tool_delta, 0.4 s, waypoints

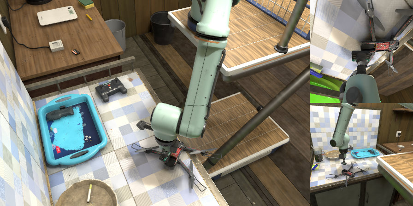R 34 748 443, 0 100 0, 32 0 95, 0. Camera 1533, 0 74 67, 100 0 0

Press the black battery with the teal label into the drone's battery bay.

R480523533500500489500
